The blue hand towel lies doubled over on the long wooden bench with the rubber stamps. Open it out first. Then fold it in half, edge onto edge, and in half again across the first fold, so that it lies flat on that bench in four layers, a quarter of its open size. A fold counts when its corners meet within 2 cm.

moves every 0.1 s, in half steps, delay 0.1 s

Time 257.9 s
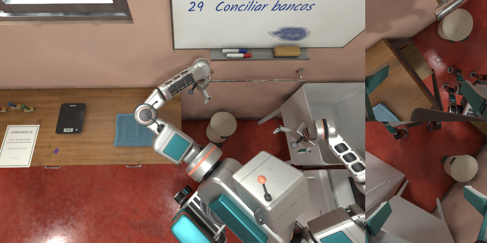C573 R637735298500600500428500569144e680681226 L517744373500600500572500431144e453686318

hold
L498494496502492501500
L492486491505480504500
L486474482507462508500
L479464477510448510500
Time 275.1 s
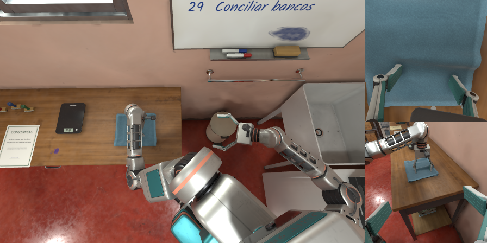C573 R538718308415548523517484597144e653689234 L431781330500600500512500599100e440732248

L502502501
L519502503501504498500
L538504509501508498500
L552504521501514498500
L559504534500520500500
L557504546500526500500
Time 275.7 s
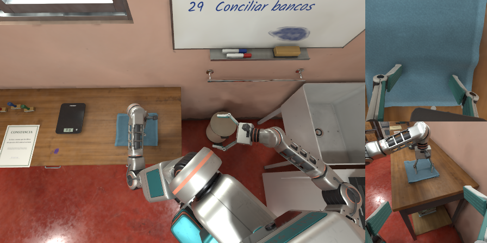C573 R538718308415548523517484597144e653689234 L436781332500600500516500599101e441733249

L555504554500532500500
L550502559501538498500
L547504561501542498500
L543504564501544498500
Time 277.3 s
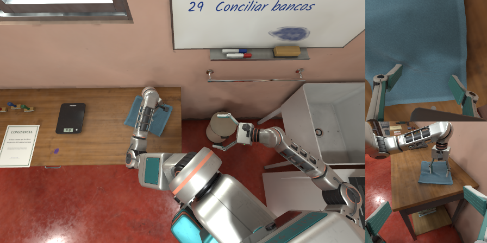C573 R538718308415548523517484597144e653689234 L453777353501600500562500579100e438728272

hold
hold
L472492501500492500520
L441484505500482500500e489490499
L400482508500468500500e487486500
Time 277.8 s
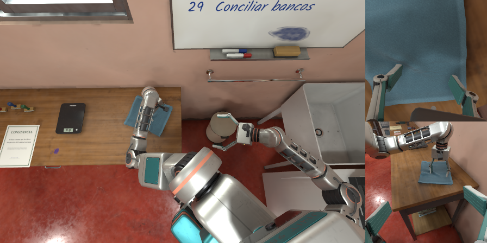C573 R538718308415548523517484597144e653689234 L451777354501600500560500580100e437728272

L373488509499458502500e489486503
L361504510499454502500e496492507
L368520509501456503500e503500511
L406536507501468503500e513512509
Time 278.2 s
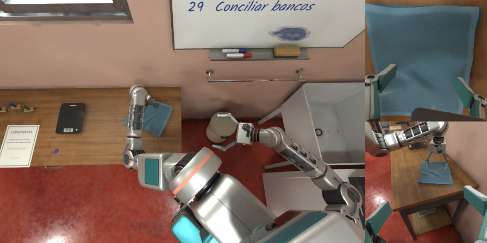C573 R538718308415548523517484597144e653689234 L434775355501600500544500590120e435726272

L448546504
L481538501
hold
hold
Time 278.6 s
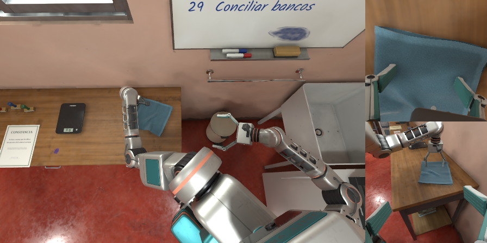C573 R538718308415548523517484597144e653689234 L423781356500600500531500595120e437728274

hold
hold
L492502507500502500500
L476504515500506500500
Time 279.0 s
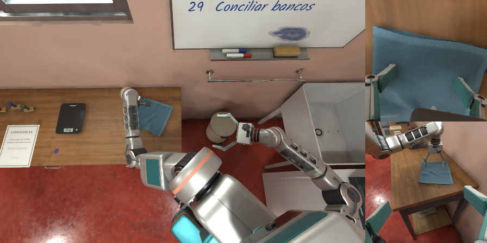C573 R538718308415548523517484597144e653689234 L422782356500600500531500595120e438728274

L458504523500512500500
L446504530500514500500
L437502532500516500500
L435502533500518500500
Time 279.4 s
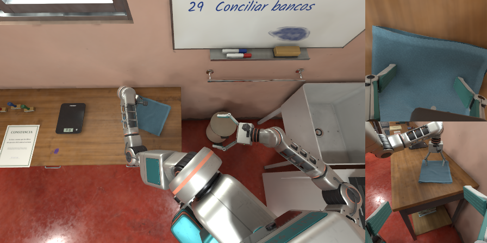C573 R538718308415548523517484597144e653689234 L416782359500600500537500593120e437726279

L437502532502518501500
L446504530502516501500
L457504522
L474504515501506503500
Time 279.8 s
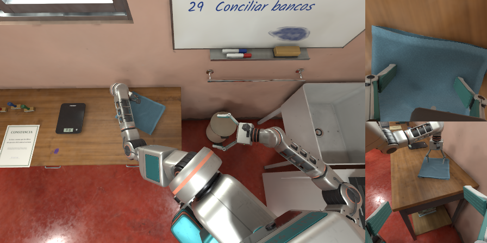C573 R538718308415548523517484597144e653689234 L407783364501600500546500589120e436721286

L487494507
L496476503
L500470500
L500474500500500500500
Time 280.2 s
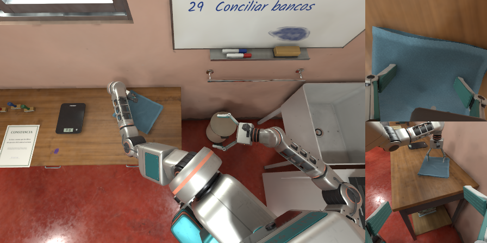C573 R538718308415548523517484597144e653689234 L404782366500600500547500588120e436720287

hold
hold
L500500500
hold
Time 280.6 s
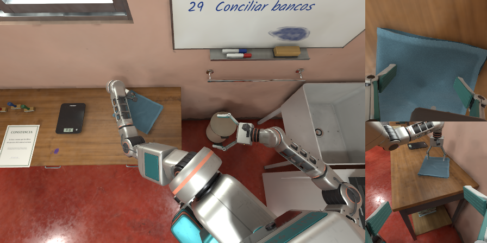C573 R538718308415548523517484597144e653689234 L404779366500600500547500588120e435720287

L504498502500500500460
L518492512500500500460
L539484525500498500460
L565478544497498501460
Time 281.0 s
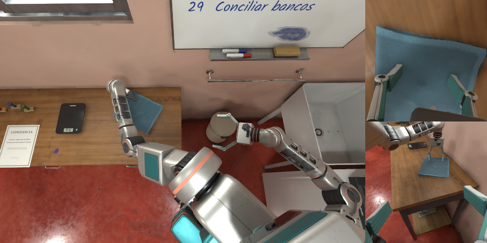C573 R538718308415548523517484597144e653689234 L407778367500600500547500588077e435719288

L585478557497496501460
L599488566497496501466
L600498567497494501500
L587506558
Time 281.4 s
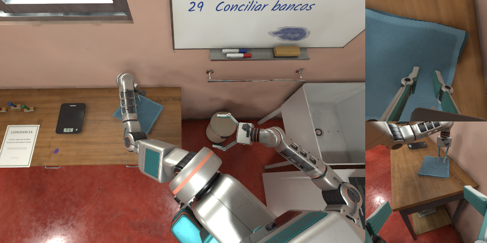C573 R538718308415548523517484597144e653689234 L421775376499600498545502589030e438718295

L567510545
L541510526
hold
hold
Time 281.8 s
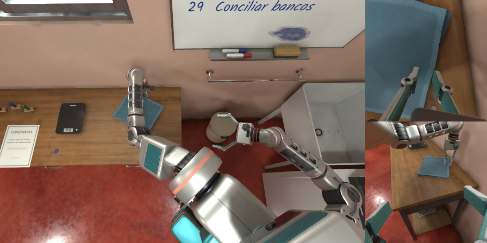C573 R538718308415548523517484597144e653689234 L429777382498600498544503590030e440717300

L502500501
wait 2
L500502500
L498506499
L496510498500502500500
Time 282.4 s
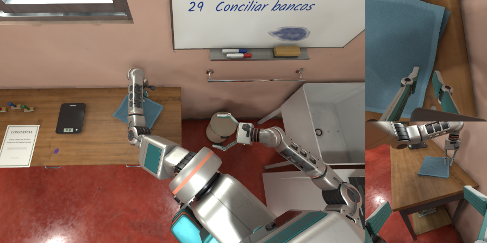C573 R538718308415548523517484597144e653689234 L430777382499600498544502590030e441717300

L496512495500504500500
L497512496
L498512499
L498512499
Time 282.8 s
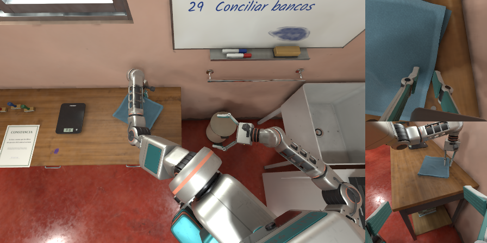C573 R538718308415548523517484597144e653689234 L429779382499600498545502589030e441718300

L500512500
L500512500
L500514500
L500514500
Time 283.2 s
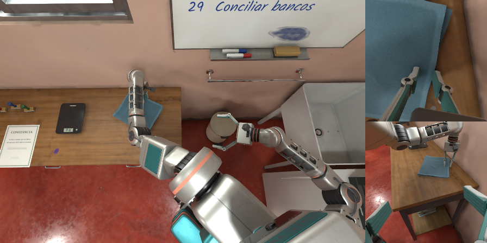C573 R538718308415548523517484597144e653689234 L429780382499600498546502589030e441718300

L500500500
hold
hold
hold
